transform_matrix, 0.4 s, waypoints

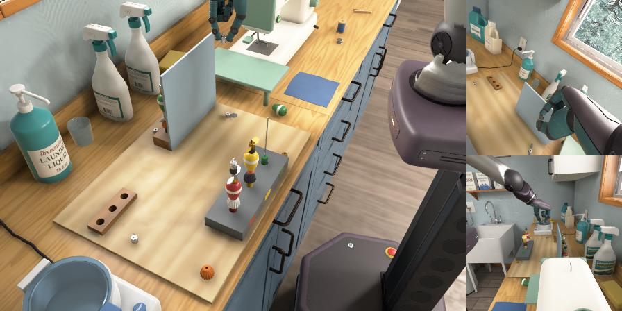R 537 -28 1170, 7 23 -97, 99 12 10, 2, tips 15 33 124, 16 58 126, 7 44 67, -10 41 59, -22 41 53. Base. Camera 338 780 1608, 15 -70 -70, -98 -22 0
matrix: -0.138 0.988 0.070 0.537 0.965 0.118 0.235 -0.028 0.224 0.100 -0.970 1.170; gripper: 0.002; thumb: 0.015 0.033 0.124; index: 0.016 0.058 0.126; middle: 0.007 0.044 0.067; ring: -0.010 0.041 0.059; little: -0.022 0.041 0.053
base: 0.000 0.000 0.000

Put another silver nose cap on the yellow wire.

matrix: 0.375 0.914 0.157 0.439 0.900 -0.399 0.176 0.110 0.223 0.076 -0.972 1.103; gripper: 0.000; thumb: 0.016 0.040 0.123; index: 0.017 0.051 0.124; middle: 0.007 0.044 0.066; little: -0.021 0.040 0.054
